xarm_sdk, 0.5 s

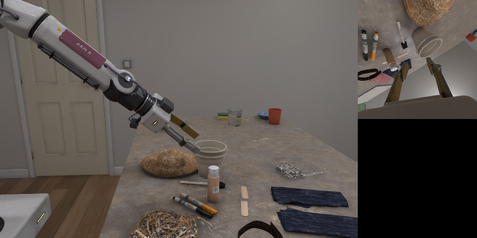R 616 165 157, 74 21 -64, 4 93 36, 58. Camera 537 -625 428, 4 97 -25, 100 -5 0
arm.set_servo_cartesian([616.0, 164.8, 156.8, 150.4, 43.0, 156.2])
arm.set_gripper_position(344)

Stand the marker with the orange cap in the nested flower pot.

arm.set_servo_cartesian([580.3, 115.8, 95.4, 172.9, 33.2, 136.8])
arm.set_gripper_position(130)
